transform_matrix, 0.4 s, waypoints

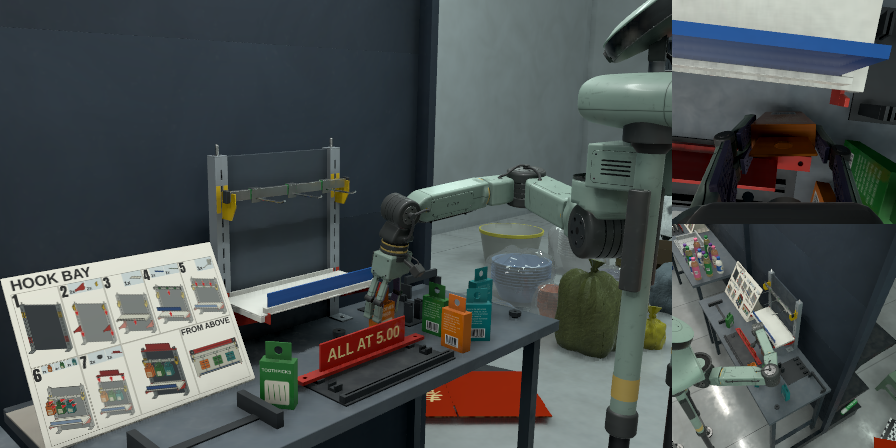R 673 143 73, 17 2 -99, 10 -100 0, 68. Base. Camera -335 1269 575, 71 -68 -19, -69 -72 0
matrix: 0.980 0.100 0.171 0.673 0.098 -0.995 0.016 0.143 0.172 0.001 -0.985 0.073; gripper: 0.068
base: 0.000 0.000 0.000

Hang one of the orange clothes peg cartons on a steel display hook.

matrix: 0.980 0.100 0.171 0.673 0.098 -0.995 0.016 0.144 0.172 0.001 -0.985 0.080; gripper: 0.061
